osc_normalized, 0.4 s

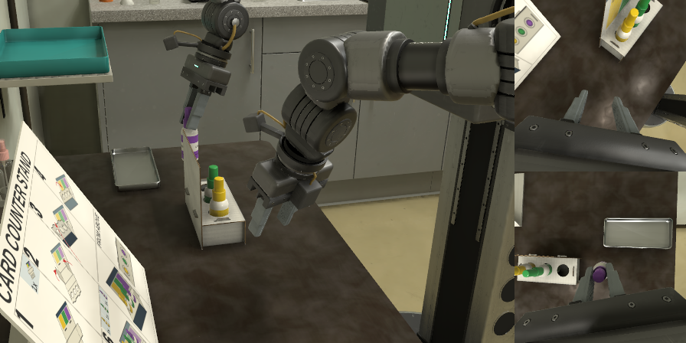R 509 -190 890, 38 4 -93, 11 -99 0, 22. L 504 190 859, 12 -39 -91, -96 -28 0, 45. Camera 860 949 1315, -37 -84 -41, -92 39 2

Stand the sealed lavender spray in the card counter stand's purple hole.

[-0.020, 0.483, 0.024, 0.000, 0.000, 0.000, 0.71, 0.000, 0.000, 0.000, 0.000, 0.000, 0.000, 0.17]
